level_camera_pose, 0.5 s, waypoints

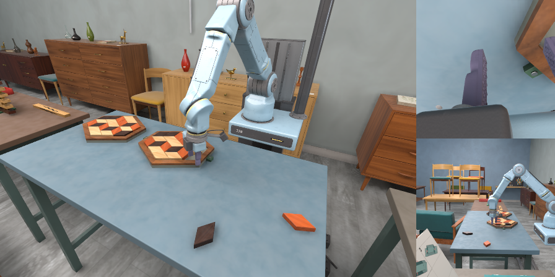R -29 411 576, 0 100 0, -46 0 89, 52. Base. Camera 469, 1 49 87, 100 -2 0
R493603394500600500454500589052 B500500500

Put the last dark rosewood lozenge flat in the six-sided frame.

R502603351500600500413500550052
